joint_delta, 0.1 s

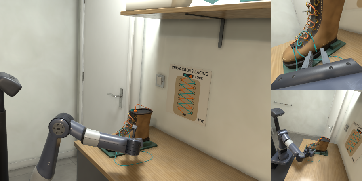R joints 36 25 74 71 91 -111, 539 -85 67, 49 81 -32, 87 -46 18, 28. Torso joints 172. Base. Camera -205 -1167 642, 56 80 -21, 83 -56 6

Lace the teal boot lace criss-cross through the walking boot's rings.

B500500500
